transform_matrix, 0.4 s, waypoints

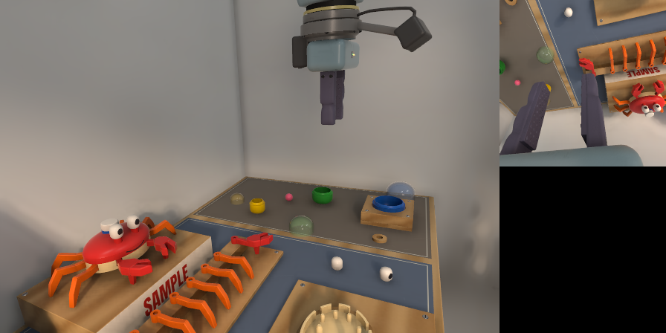R 447 -11 242, 0 0 -100, 0 100 0, 34. Camera 347 394 303, 45 -84 -29, -89 -46 -6
matrix: -1.000 -0.001 -0.001 0.447 -0.001 1.000 0.001 -0.011 0.001 0.001 -1.000 0.242; gripper: 0.034

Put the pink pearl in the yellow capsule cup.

matrix: -1.000 0.000 0.000 0.516 0.000 1.000 0.000 -0.125 0.000 0.000 -1.000 0.152
